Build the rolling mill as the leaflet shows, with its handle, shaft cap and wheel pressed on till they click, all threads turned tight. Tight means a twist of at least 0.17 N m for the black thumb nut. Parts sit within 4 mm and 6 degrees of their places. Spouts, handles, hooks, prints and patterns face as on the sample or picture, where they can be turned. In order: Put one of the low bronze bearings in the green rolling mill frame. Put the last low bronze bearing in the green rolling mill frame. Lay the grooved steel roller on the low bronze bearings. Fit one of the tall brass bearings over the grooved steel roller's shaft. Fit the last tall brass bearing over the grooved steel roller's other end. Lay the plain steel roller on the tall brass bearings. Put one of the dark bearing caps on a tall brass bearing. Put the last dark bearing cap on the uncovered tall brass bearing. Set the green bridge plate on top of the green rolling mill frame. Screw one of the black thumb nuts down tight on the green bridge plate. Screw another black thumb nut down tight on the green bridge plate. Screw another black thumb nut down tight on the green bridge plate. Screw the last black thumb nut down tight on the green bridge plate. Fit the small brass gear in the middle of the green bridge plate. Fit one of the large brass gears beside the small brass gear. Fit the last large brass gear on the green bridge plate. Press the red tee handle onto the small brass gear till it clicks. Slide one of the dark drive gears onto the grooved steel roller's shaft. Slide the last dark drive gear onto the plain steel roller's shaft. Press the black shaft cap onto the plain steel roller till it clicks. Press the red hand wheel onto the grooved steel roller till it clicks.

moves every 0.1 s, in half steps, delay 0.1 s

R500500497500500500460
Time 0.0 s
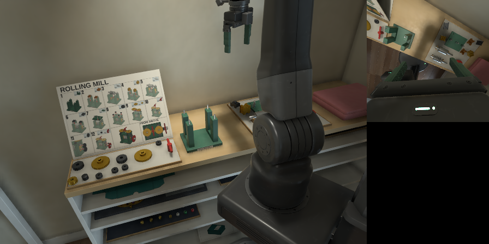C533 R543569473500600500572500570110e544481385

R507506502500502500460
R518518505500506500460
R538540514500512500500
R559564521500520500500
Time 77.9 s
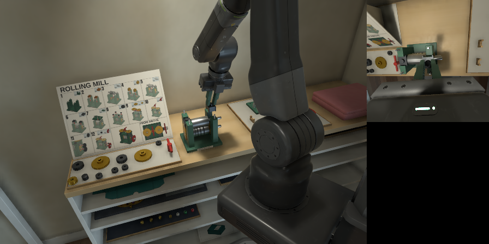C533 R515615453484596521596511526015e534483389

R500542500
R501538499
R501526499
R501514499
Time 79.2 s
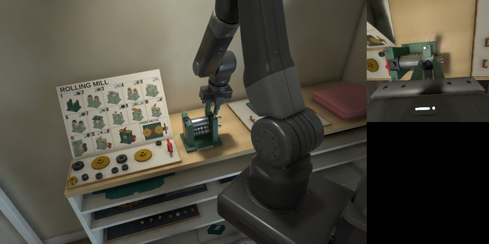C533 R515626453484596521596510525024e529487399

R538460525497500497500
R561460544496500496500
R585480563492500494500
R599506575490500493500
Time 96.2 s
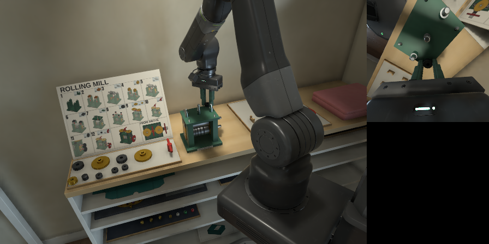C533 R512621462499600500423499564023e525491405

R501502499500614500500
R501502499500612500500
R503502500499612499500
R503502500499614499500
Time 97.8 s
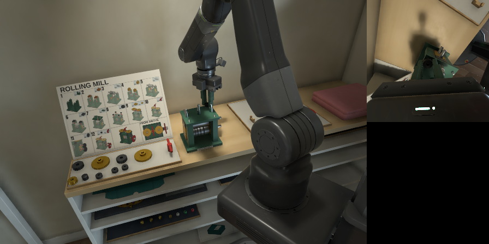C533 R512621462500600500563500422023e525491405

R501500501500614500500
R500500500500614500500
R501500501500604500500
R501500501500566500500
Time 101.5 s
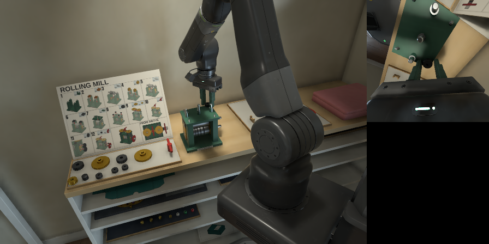C533 R512622463500600500420500560031e525491406

hold
hold
R500500497
hold
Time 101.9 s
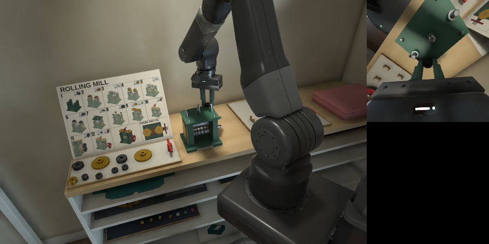C533 R512622463500600500410500544023e525491406

R500500497500526500500
R500500497500570500500
R500500497500604500500
R500500497500614500500
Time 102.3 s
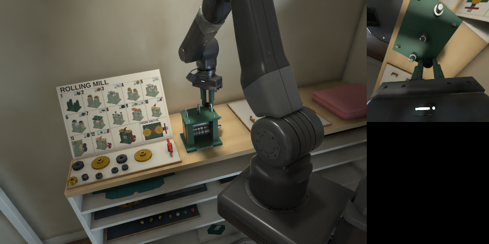C533 R512622463500600500430500571023e525491406

R499500499500614500500
R499500499500616500500
R499500499500616500500
R500500500500616500500
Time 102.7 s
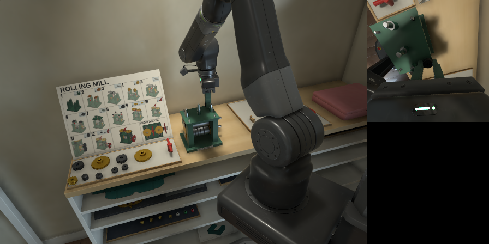C533 R513622462500600500508500600023e525491406

R499500501500616500500
R499500501500614500500
R499500501500614500500
R499498501500616500500
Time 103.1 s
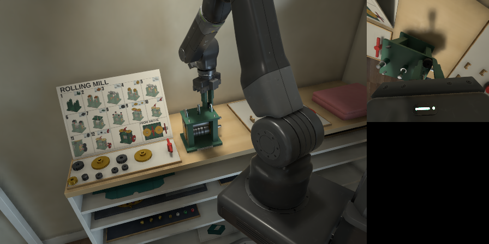C533 R512622462500600500580500560023e525491406

R500498503500616500500
R500498503500616500500
R500498503500616500500
R501498501500614500500
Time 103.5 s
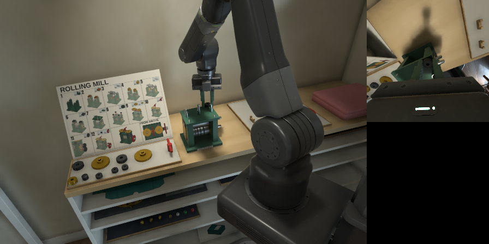C533 R512622462500600499597500478023e525491406

R503498503501614499500
R503498503501616499500
R503498503501616499500
R504498502500614500500
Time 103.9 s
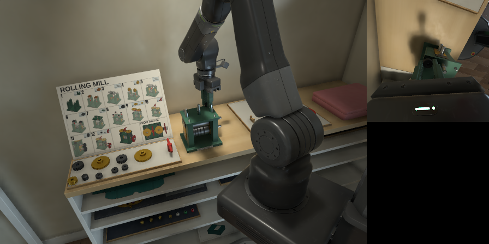C533 R512622462500600500547500412023e525491406

R504498502500614500500
R503498500500616500500
R503498500500590500500
R504498499499544499500
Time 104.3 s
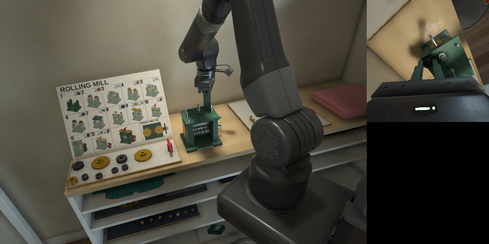C533 R512622463499600500466500406023e525491406

hold
hold
R504498499500500500510
R504498499500500500508
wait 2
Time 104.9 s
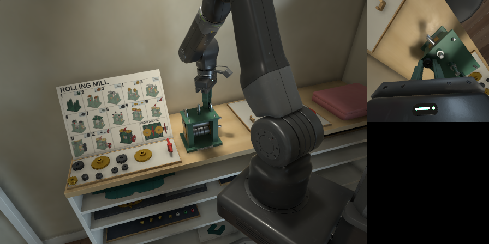C533 R512622463499600500456500410023e525491406

hold
hold
hold
hold
R500498500500490500500
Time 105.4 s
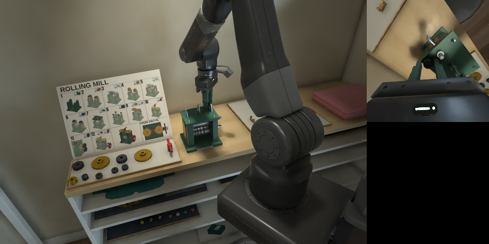C533 R512622463499600500456500410031e525491406

R499498499500452500500
R500500497501410499500
R501500499501388499500
R501498499500386500500
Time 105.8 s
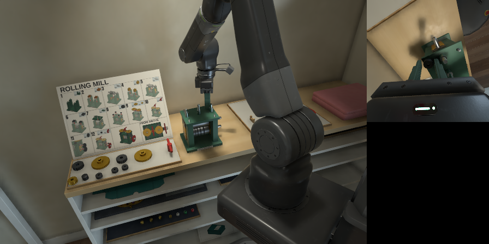C533 R512622463500600500499500400031e525491406

R501498499500386500500
R500498497500384500500
R500498497500384500500
R499498499500384500500
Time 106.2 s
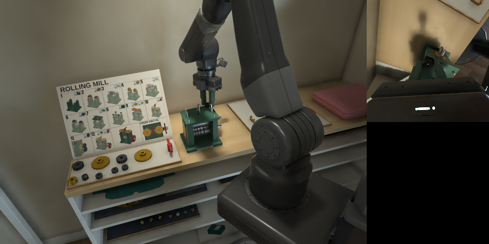C533 R512622463500600500575500434031e525491406

R501500499500386500500
R501500499500386500500
R501500499500384500500
R500498497500384500500
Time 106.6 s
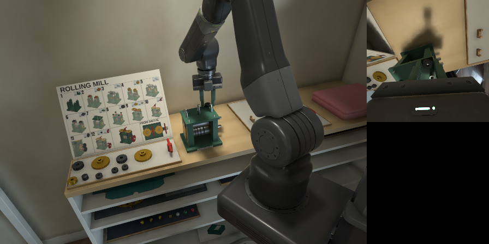C533 R512622463500600500599500513031e525491406

R500498497500384500500
R500498497500386500500
R501500499501386501500
R501500499501384501500
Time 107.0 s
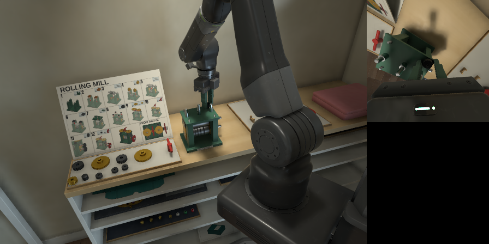C533 R512622463500600500555500584031e525491406

R501498499501384499500
R499498499501384499500
R499498499500386500500
R501498499500386500500
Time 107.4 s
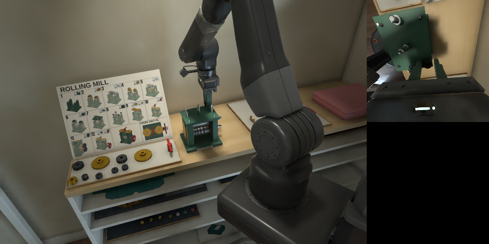C533 R512622463500600500472500596031e525491406

R501500499500384500500
R500500497501392501469
R500498497501432501500
hold
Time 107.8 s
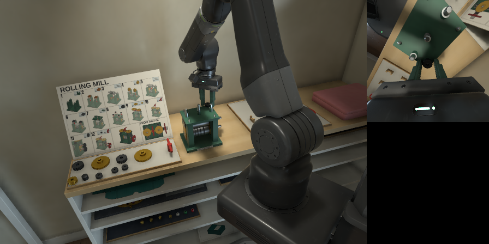C533 R512622463500600500412500548031e525491406

R501498499500496500500
hold
hold
R501500499500508500500
R501500499500548500500
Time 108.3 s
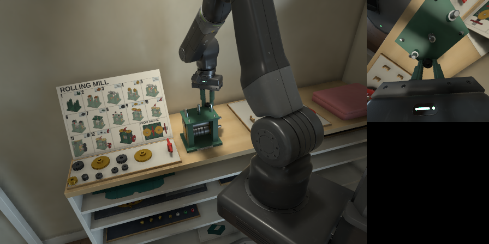C533 R512622463499600500410500544023e525491406

R501500499500592500500
R501500499500612500500
R500500500500614500500
R500500500500614500500
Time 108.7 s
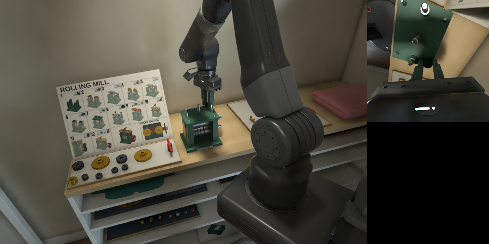C533 R512622463500600500447500585023e525491406

R500500500500616500500
R500500500500616500500
R500498500499614501500
R500498500499614501500
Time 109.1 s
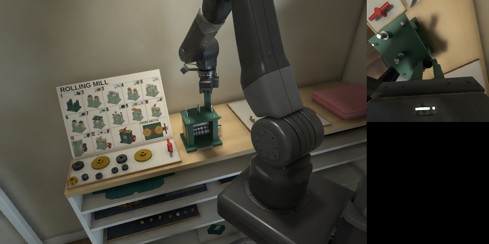C533 R512622462500600501529499596023e525491406

R500498500500616500500
R500498500500616500500
R501498501499616501500
R501498501499616501500
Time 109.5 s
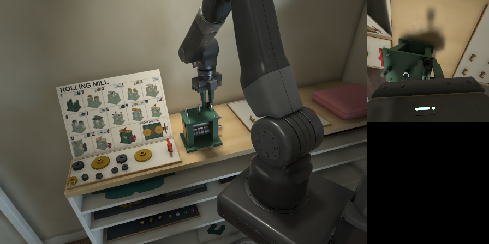C533 R512622462500600500591500541023e525491406

R501498501500616500500
R501498501500614500500
R501498501500614500500
R501498501500616500500
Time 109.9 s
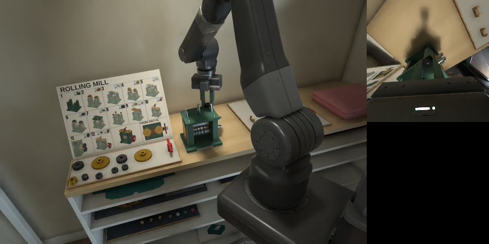C533 R512622462500600500595500468023e525491406

R501498501500616500500
R501498501500616500500
R503498500500616500500
R503498500500616500500
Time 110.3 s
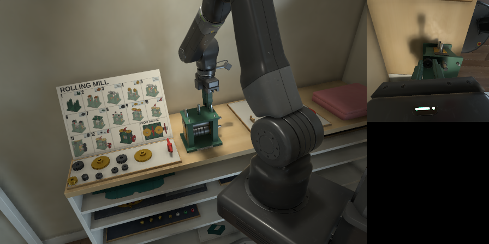C533 R512622462499600500527500404023e525491406

R503498500500606500500
R503498500500568500500
hold
hold
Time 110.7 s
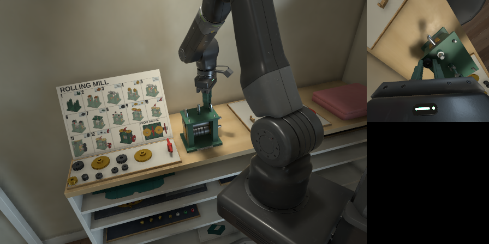C533 R512622462500600500460500408023e525491406

hold
R503498500500500500510
R503498500500500500508
hold
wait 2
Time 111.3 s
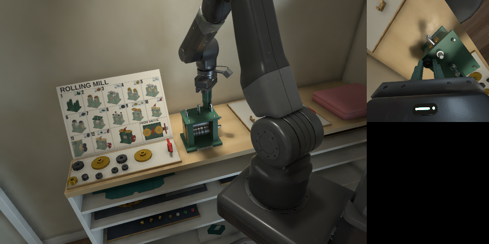C533 R512622462500600500456500410023e525491406

hold
R500498497500474500500
R500498497500428500500
R500498497500396500500
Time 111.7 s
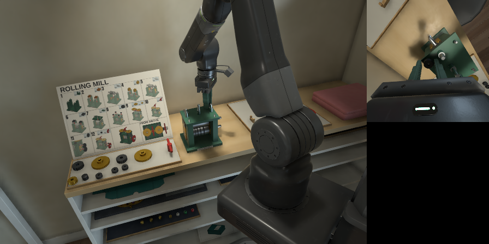C533 R512622463500600500462500407031e525491406

R501500499500386500500
R501500499501384499500
R500498497501384499500
R500498497500384500500
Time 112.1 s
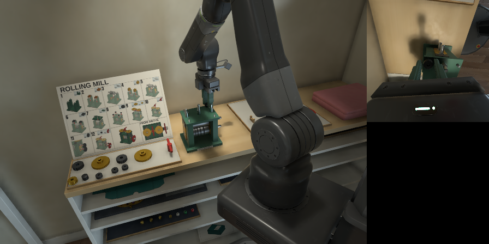C533 R512622463500600500551500414031e525491406

R500498500500386500500
R500500500500386500500
R500500497500384500500
R500498497500384500500
